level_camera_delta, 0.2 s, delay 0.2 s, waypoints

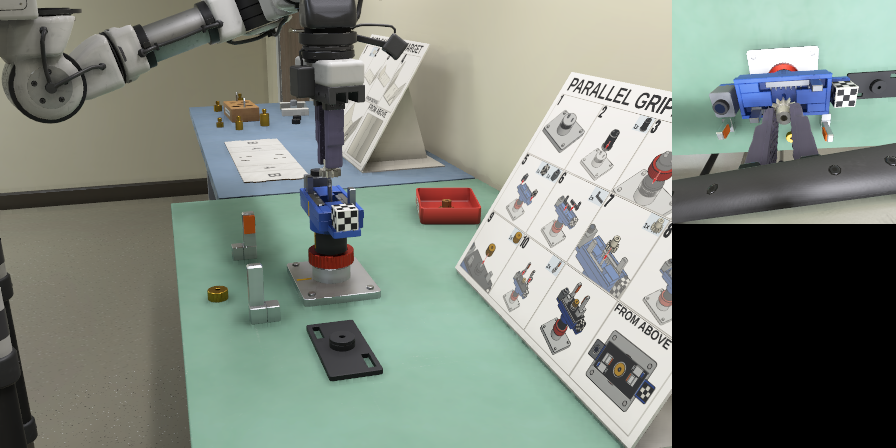R -11 194 874, 0 100 0, 40 0 -92, 15. Base. Camera 367, -1 31 95, 100 2 0

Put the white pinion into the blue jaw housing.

R499508500500502500485 B499500500
